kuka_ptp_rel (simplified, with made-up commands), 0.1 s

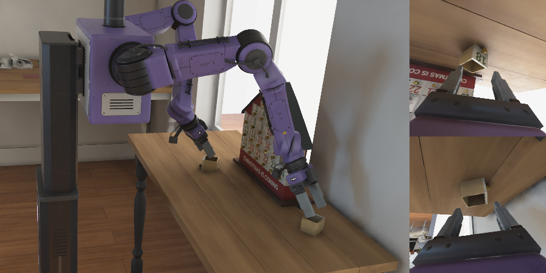R joints 111 14 12 86 -86 -46 143, 592 -353 853, 33 -47 -82, 82 57 0, 72. L joints 113 10 27 125 17 65 -49, 430 140 852, 57 7 -82, -13 99 -1, 66. Torso joints 815. Base. Camera -223 -1455 1505, 35 88 -33, 94 -34 9

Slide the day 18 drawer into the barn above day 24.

L: PTP_REL {A1 0.60, A2 0.78, A3 -1.44, A4 0.91, A5 -3.66, A6 -1.77, A7 -0.32}
